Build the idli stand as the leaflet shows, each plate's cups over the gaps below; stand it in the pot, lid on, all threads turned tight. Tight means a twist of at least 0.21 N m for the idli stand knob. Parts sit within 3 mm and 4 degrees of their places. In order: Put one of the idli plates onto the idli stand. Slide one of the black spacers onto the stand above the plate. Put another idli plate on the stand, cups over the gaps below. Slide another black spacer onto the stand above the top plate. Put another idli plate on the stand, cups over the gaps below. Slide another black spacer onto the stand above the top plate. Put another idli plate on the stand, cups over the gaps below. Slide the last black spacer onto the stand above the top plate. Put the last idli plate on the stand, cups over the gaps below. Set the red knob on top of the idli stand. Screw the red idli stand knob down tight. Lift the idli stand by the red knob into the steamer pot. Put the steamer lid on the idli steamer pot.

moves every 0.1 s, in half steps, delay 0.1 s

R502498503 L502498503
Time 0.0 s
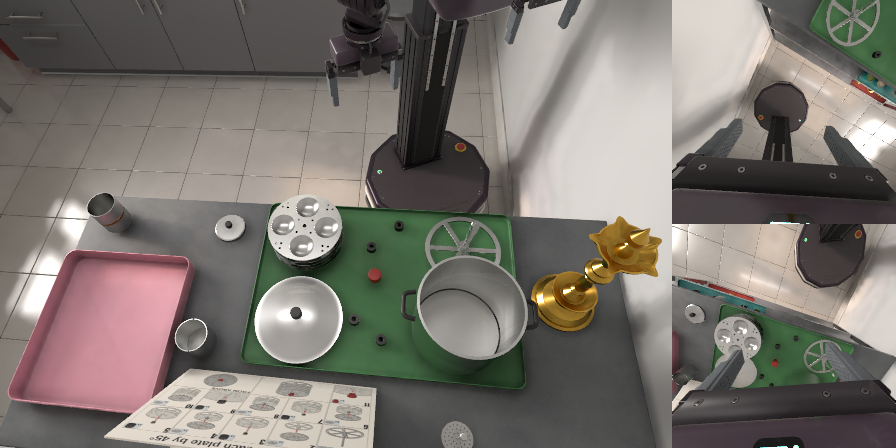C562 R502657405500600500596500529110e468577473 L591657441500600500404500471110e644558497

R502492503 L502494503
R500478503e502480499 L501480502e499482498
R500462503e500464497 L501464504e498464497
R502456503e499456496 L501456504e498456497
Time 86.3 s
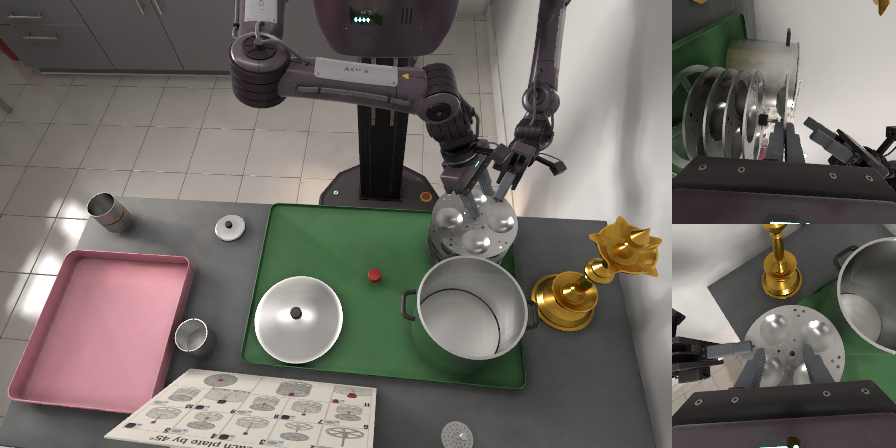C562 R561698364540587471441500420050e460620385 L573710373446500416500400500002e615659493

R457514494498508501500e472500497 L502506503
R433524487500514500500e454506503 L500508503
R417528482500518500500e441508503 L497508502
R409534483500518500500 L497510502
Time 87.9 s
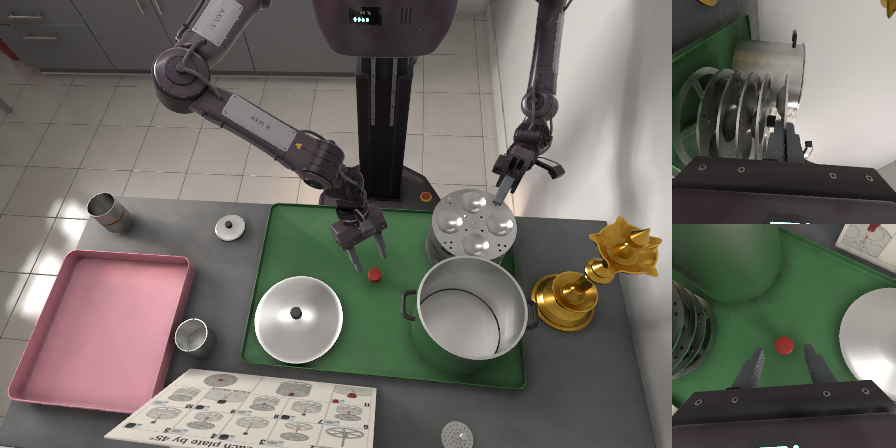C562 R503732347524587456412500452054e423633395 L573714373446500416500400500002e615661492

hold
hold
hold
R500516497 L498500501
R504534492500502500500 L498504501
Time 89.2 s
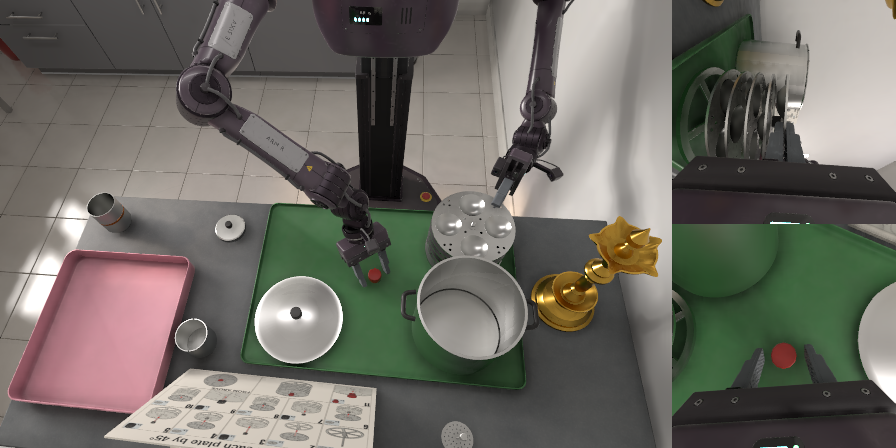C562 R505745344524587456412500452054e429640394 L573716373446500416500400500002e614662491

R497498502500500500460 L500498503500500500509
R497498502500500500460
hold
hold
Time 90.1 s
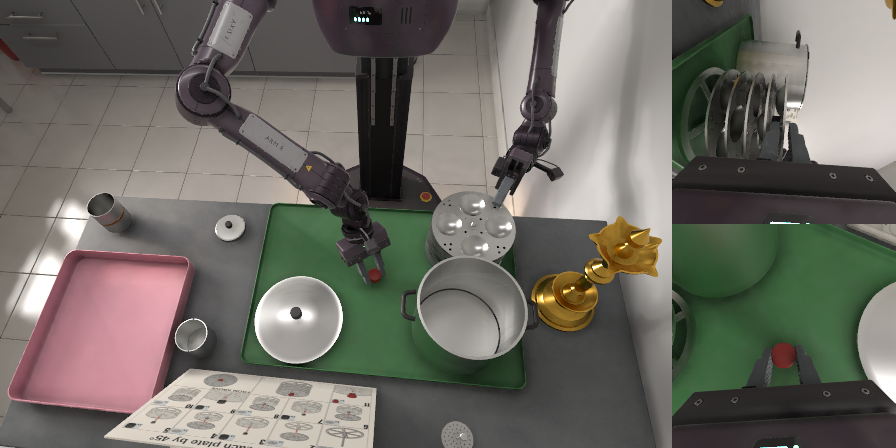C562 R505745344524587456412500453030e428640394 L573716373446500416500400500011e614662491

R505446503 L520498541500500500503
R513434510500498500500 L520496548
R525426516500496500500e501462492 L501498550e503472520
R539418523500494500500e510458487 L473498552
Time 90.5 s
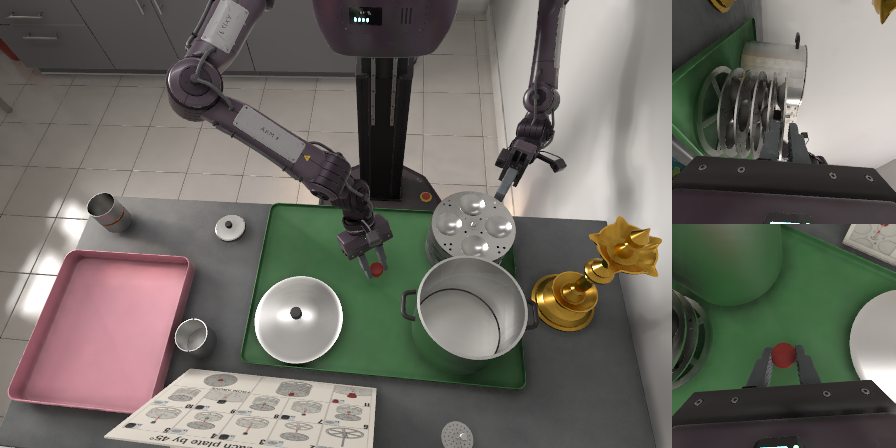C562 R507733345525587456413500451030e426633393 L577716382446501416500400499014e615655496

R552422530500494500500 L458498546498500501495
R560430534500492500500 L459498535
R567436539500490500500 L472498522
R572442542500490500500 L489500512
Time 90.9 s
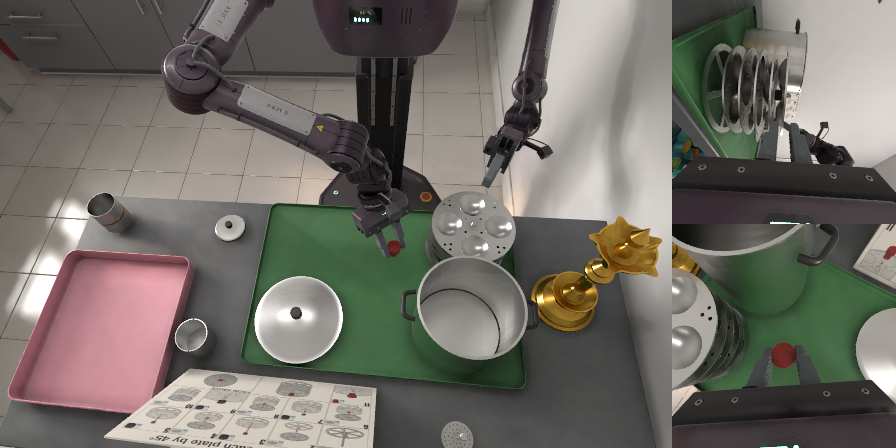C562 R517718351527586457415500447030e430628391 L570716390446500416500400500014e613653500

R575446543500490500500
R574448541500490500500
R564458539500492500500
R551468531500494500500
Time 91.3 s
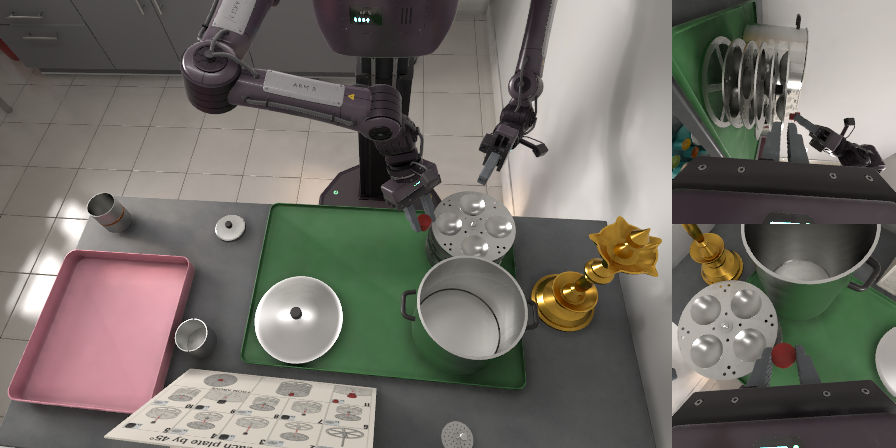C562 R535705361530586460420500440030e444623386 L569717391446500416500400500008e613652500

R535486521500494500500
R516510510
R502518506
R497510502
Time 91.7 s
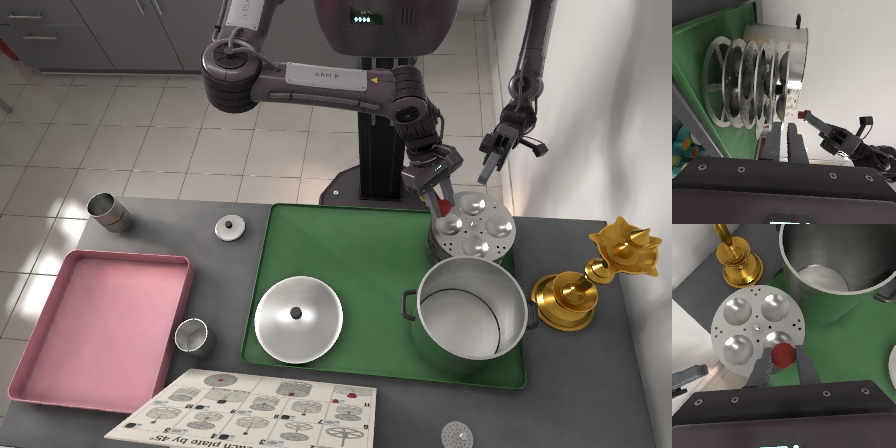C562 R542703364531587461422500438030e448623386 L569717392446500416500400500008e613652500

hold
hold
R500498503
hold
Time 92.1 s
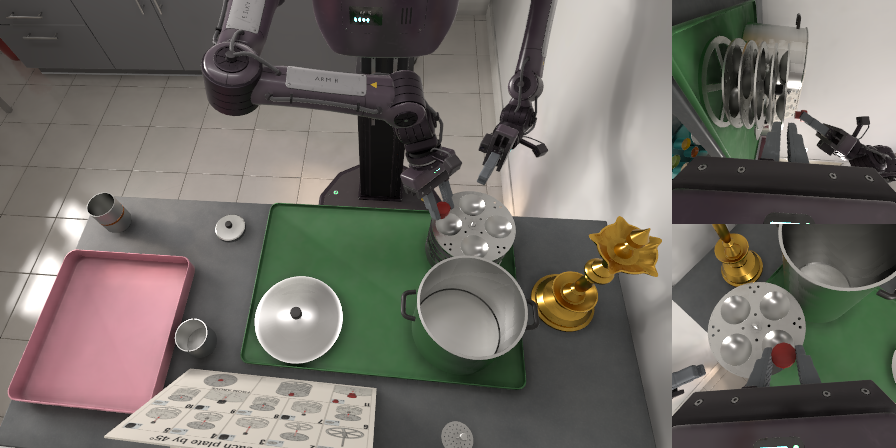C562 R542705364531587461422500438030e448624386 L569716391446500416500400500008e613652500

hold
R500498503
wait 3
B500504500
B501515500
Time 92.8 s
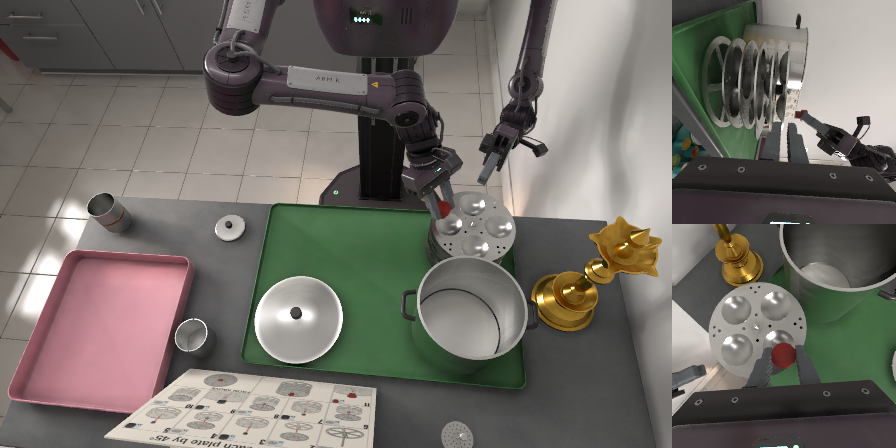C562 R542705364531587461422500438030e449624386 L569716391446500416500400500008e613652500

B503528501
L507502499500500500500 B503536501
R512502498 B503536501
B502528501
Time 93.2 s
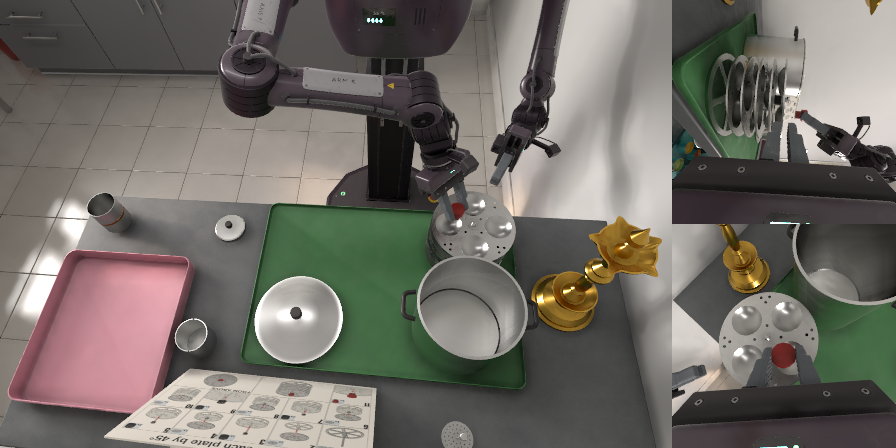C562 R554705362532587461422500438030e463624383 L581717389446500416500400500008e627653497

B501514500
hold
hold
hold
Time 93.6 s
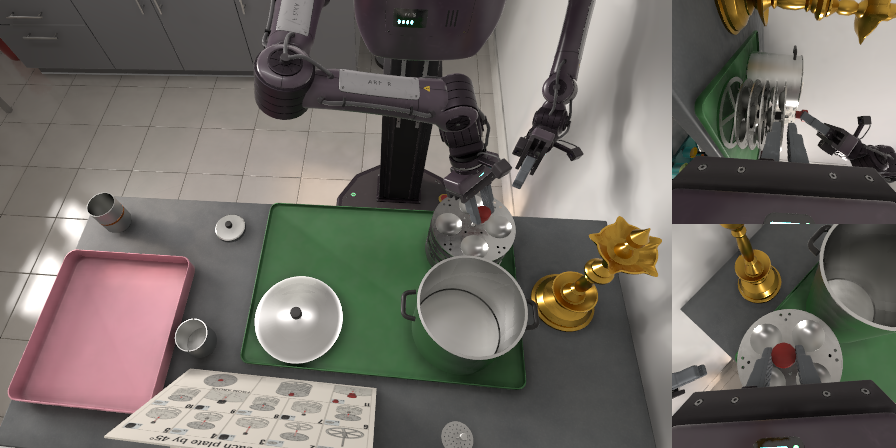C562 R561705361531587461422500438030e466624382 L588717388446500416500400500008e631652497

hold
hold
hold
hold
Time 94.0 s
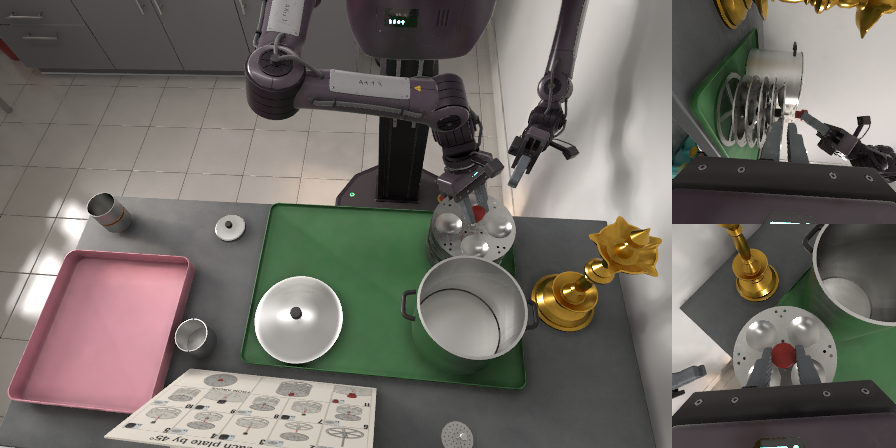C562 R560705361531587461422500438030e466624382 L586717388446500416500400500008e630652497

hold
hold
R497506502
R500514503
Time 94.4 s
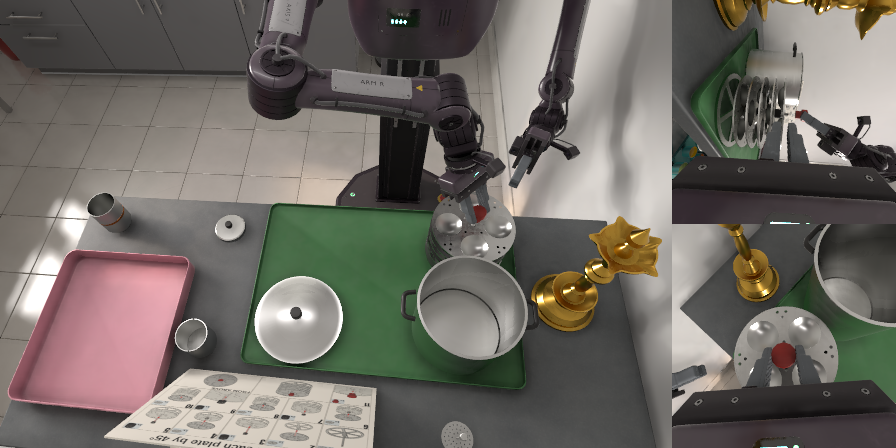C562 R560705361532587461422500438030e466624382 L586716388446500416500400500008e630652497

R500516503
R498516501
R497514502
R497510502
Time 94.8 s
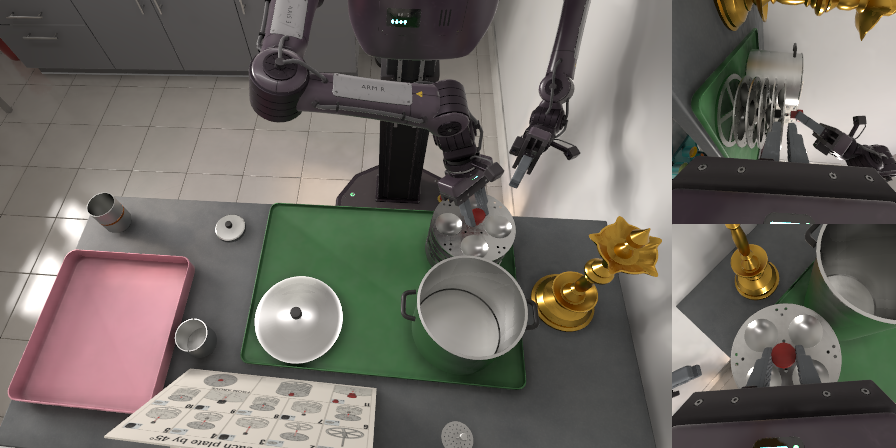C562 R560709361531587461422500438030e466626382 L587717388446500416500400500008e630652497

R497510502
R498510501
R500506503
hold
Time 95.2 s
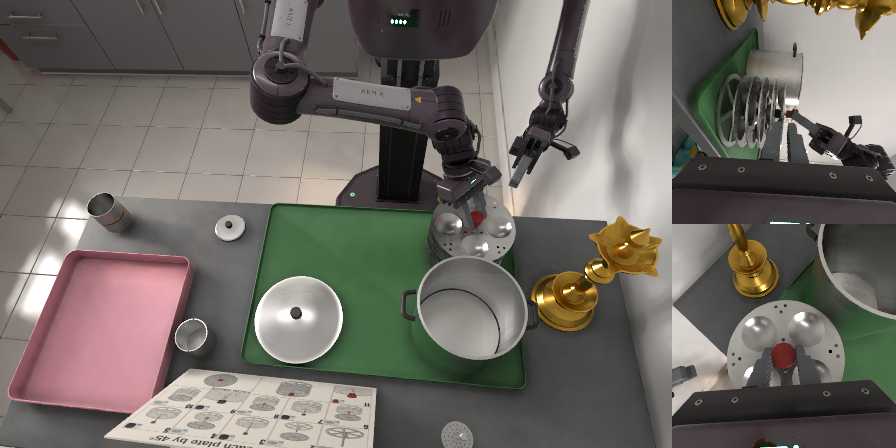C562 R560711361532586461422500438030e466627382 L587717388446500416500400500008e630652497

hold
R498500501500500500512
hold
hold
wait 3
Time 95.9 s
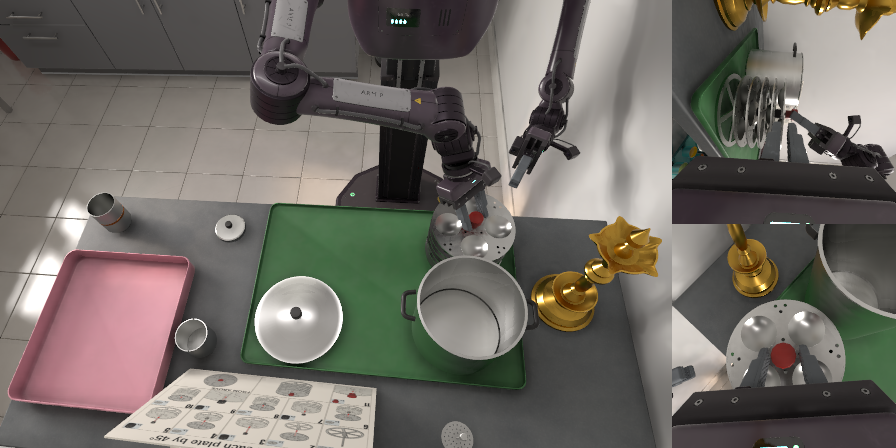C562 R560712361531587461422500438042e466628382 L587717388446500416500400500008e630652497

R498498504502500503500
R497498505509500508500
R497498502516500513500
R497498502522500518500
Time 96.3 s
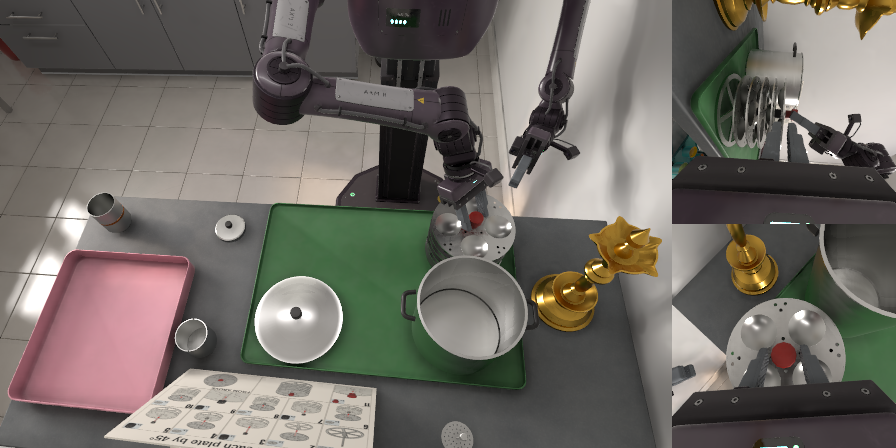C562 R559712361528590465422500438042e470627382 L587717388446500416500400500008e630652497

R495498504526500520500
R494496505527500522500
R494496505529500523500
R495498507527500522500e567486503
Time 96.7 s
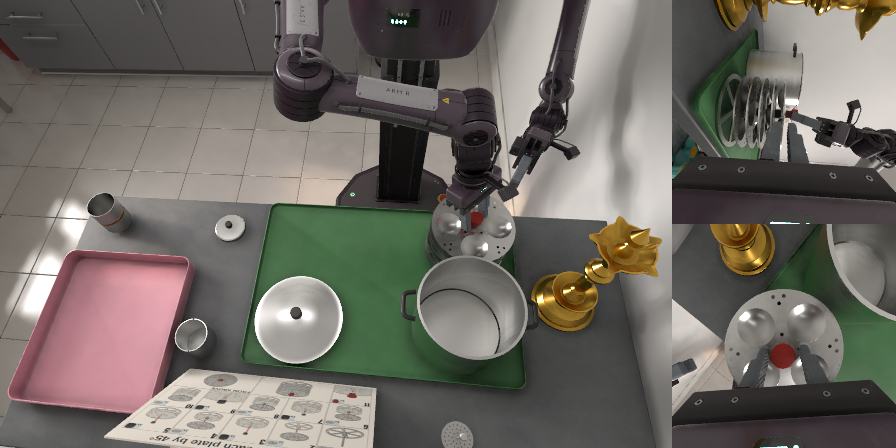C562 R559711361515597482422500438042e478625382 L587717388446500416500400500008e630652497

R497498505522500518500e563480506
R495496504516500513500
R498498504508478507500e532468505
R497500505502436503500e525454506
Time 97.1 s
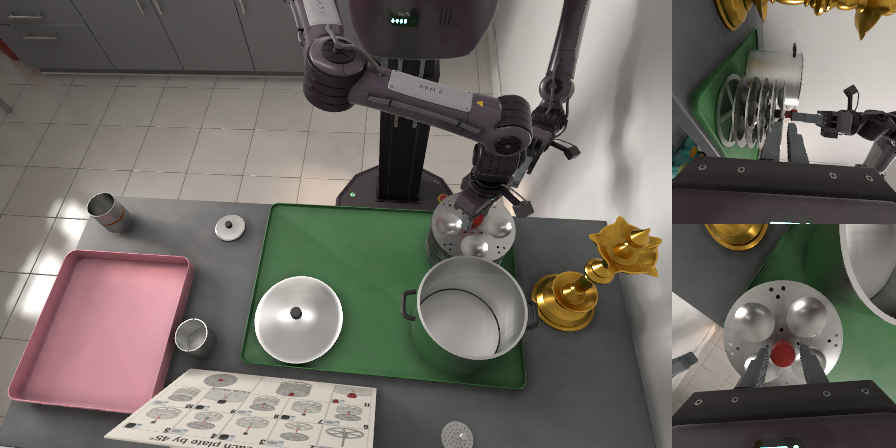C562 R559711362501600500423500436042e491620383 L587717388446500416500400500008e630652497

R496496501500406500500
R498498501500398500500
R498500501500398500500e511480504
R500498503500398500500
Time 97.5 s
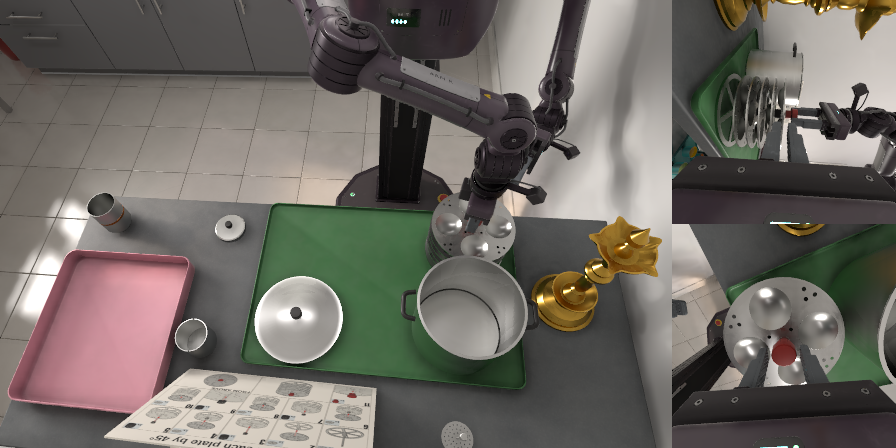C562 R558711362500600500472500404042e493613384 L587717388446500416500400500008e630652497

R498498504500398500500
R497498502499398498500e509478505
R497498502500398497500e505488503
R497498502502400499500
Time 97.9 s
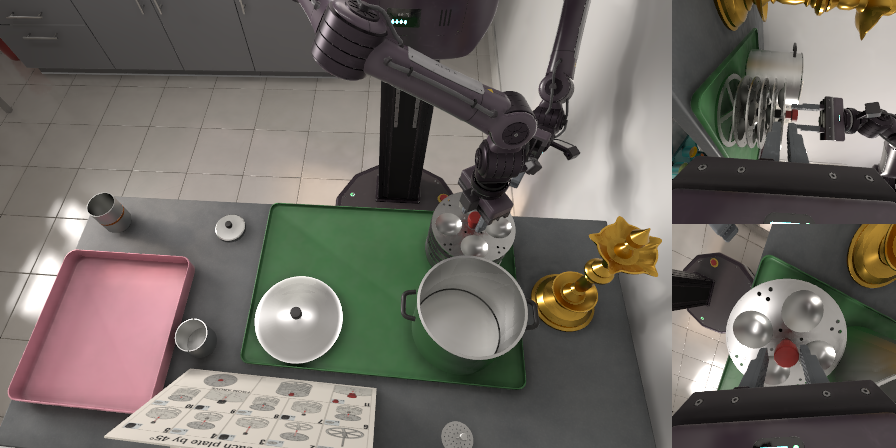C562 R558711362500600500557500418042e495607385 L587717388446500416500400500008e630652497

R498498501500422500500
R500500503500462500500
hold
hold
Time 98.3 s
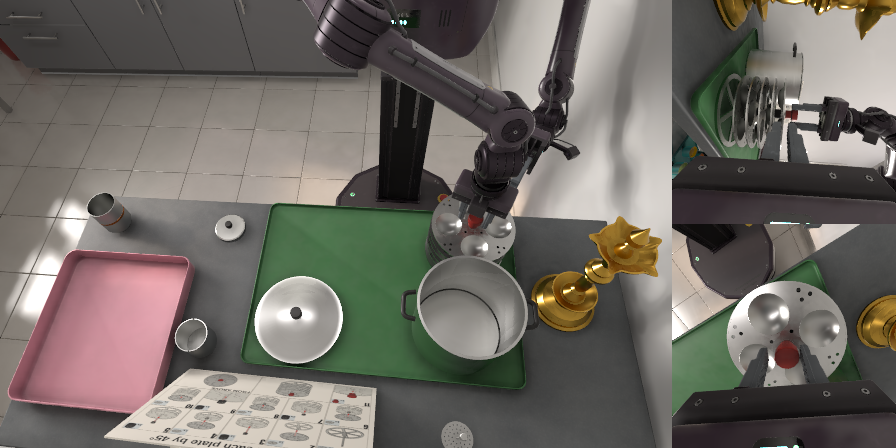C562 R559711362500600501587500451042e497604386 L587717388446500416500400500008e630653497

R496498501500502500460
R497498502500502500460
R498498501500500500460
hold
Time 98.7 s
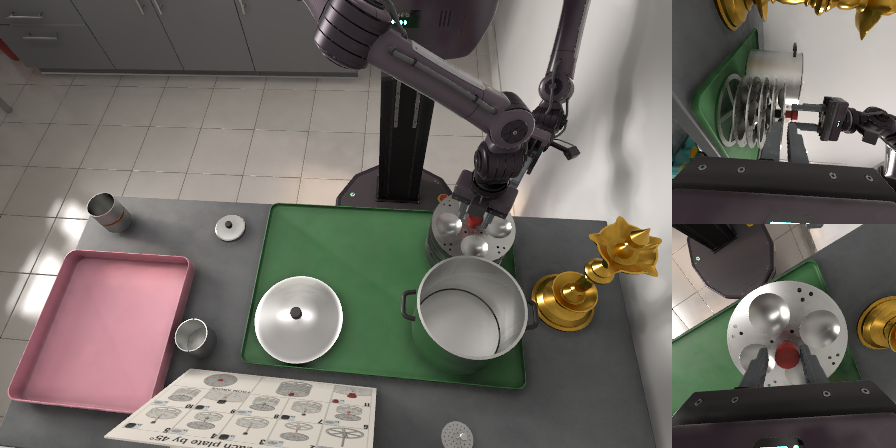C562 R558711362500600501587500451042e497604386 L587717388446500416500400500008e630652497

hold
R494500505498500501468
hold
hold
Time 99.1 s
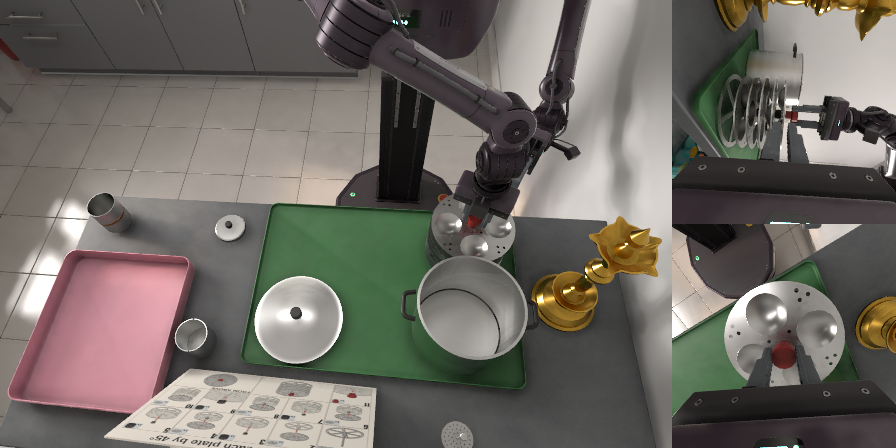C562 R559711362500600500587500451030e497604386 L587717388446500416500400500008e630652497

R494500505500526500500
R497502505500568500500
R497502505500598500500
R497502505500608500500
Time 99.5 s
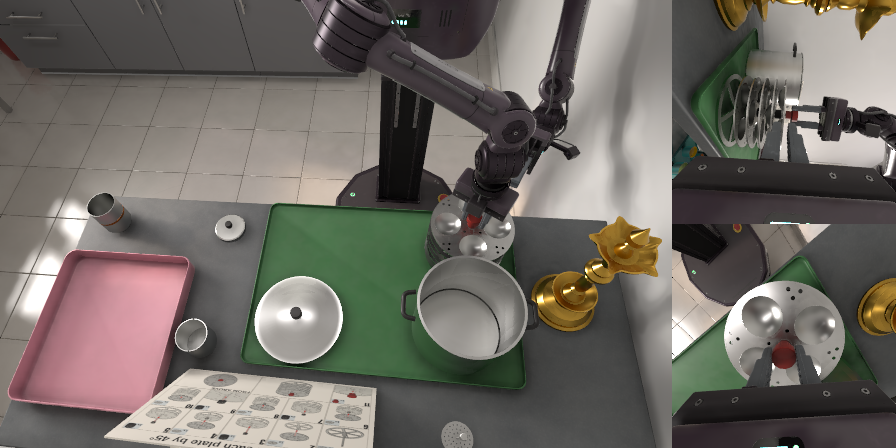C562 R559711362500600500566500425030e495608385 L587717388446500416500400500008e630652497

R498502507500608500500
R498504507500608500500
R498504507500610500500
R498504507500610500500
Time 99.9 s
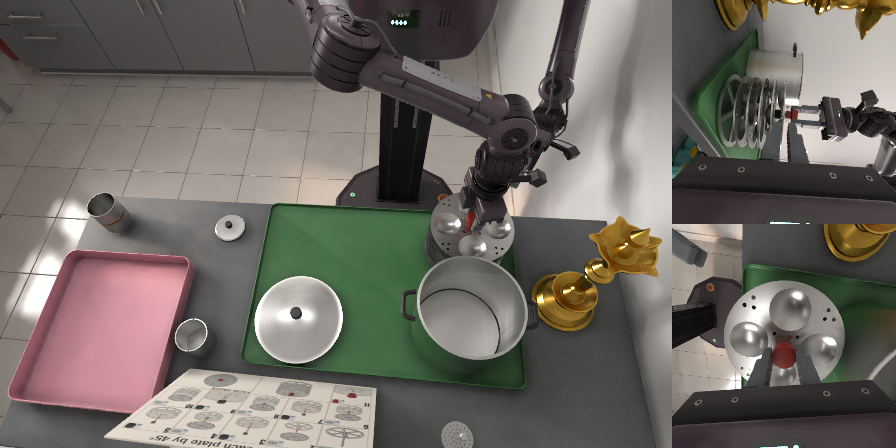C562 R558711362500600500490500400030e493616383 L587717388446500416500400500008e630652497

R498504507498608501500e500516500 Le500502497
R498504507498608501500e506500501
R498504507498608501500e506500501
R498504507498608501500e504504499
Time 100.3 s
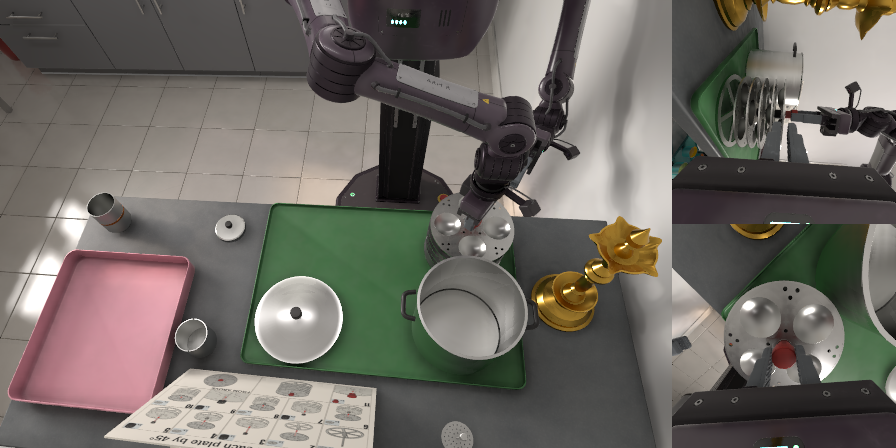C562 R558711362501600500420500440030e492617383 L587717388446500416500400500008e630652497

R498504507501608502500e507504502
R498504507501610502500e508500501
R498504507501610502500e507502499
R498504507501608502500e508500501
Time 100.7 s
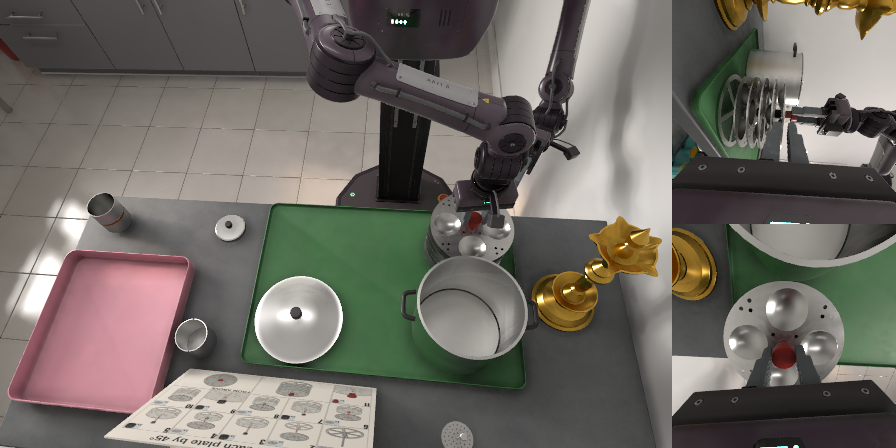C562 R559711362501600499400501507030e492617383 L587717388446500416500400500008e630652497

R498504507501608502500e507508502
R498504507501608502500e506508498
R496504508501610502500e504500499
R496504508503610500500e504504502
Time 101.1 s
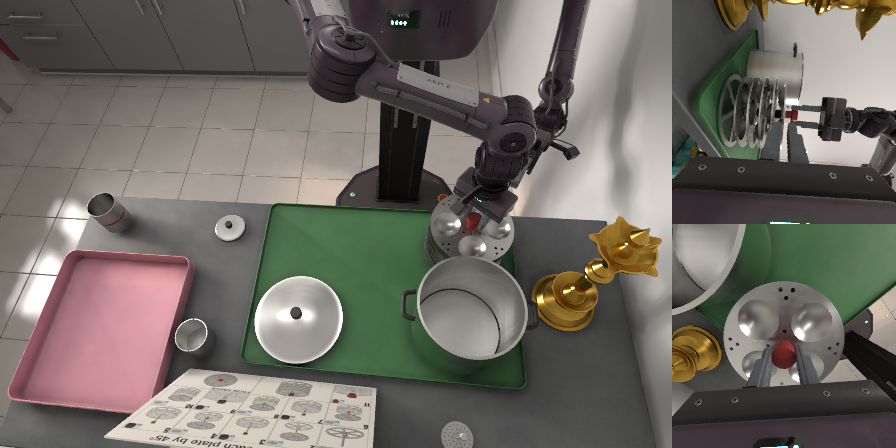C562 R559711362500600499446501584030e492617383 L587716388446500416500400500008e630652497

R496504508503608500500e504504502
R496504508503608500500e504502499
R496504508502608499500e504506502
R496504508502608499500e504504502 Le499502498
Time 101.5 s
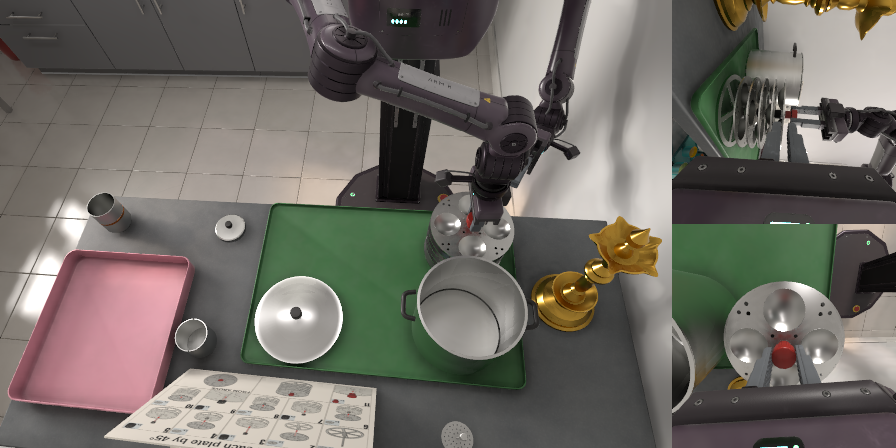C562 R559711362500600499525501597030e492617383 L587717388446500416500400500008e630652496

R498504507502610499500e503502500
R496504508503610500500e502510499
R498504507502610499500e499520496
R498504507502608499500
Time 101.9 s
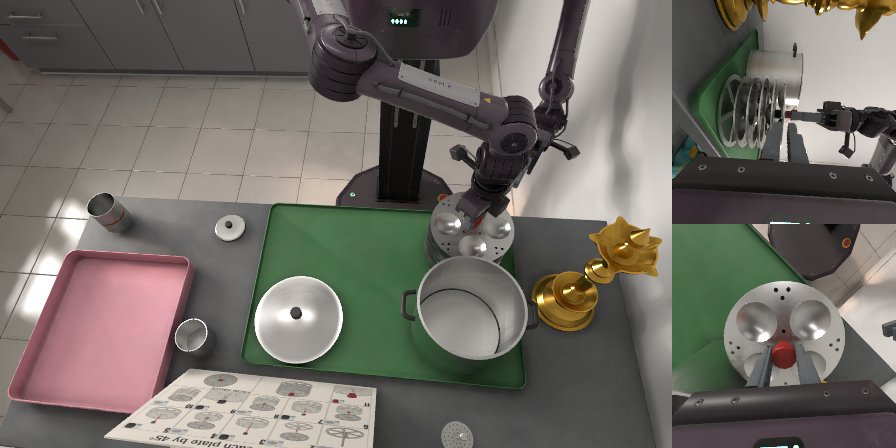C562 R559712362500600499588501548030e492619383 L587717388446500416500400500008e630652497

R498504507502584499500
R498504507502540499500
hold
R498504507502502499500
